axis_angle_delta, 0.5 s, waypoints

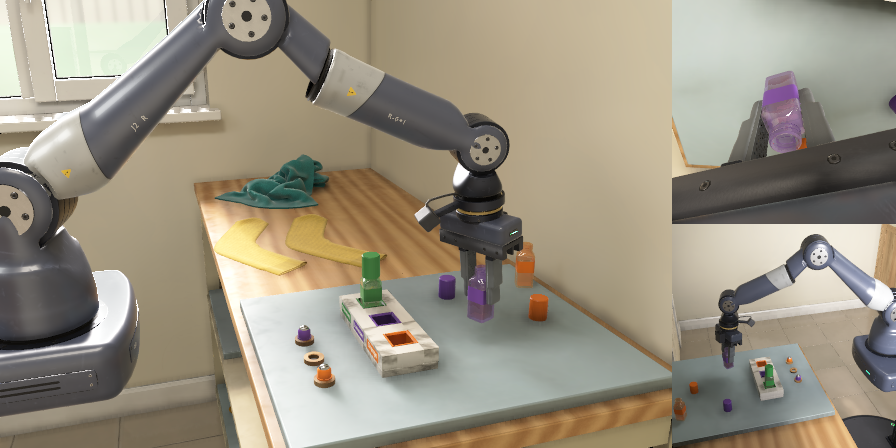R 667 -86 110, 11 4 -99, -42 91 -1, 30. Base. Camera 239 -863 497, 25 92 -31, 96 -27 -2

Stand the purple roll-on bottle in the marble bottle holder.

position: -10.6 5.3 0.6; rotation: -0.01 0.00 1.00 54.2; gripper: 0.0
base: 0.0 0.0 0.0
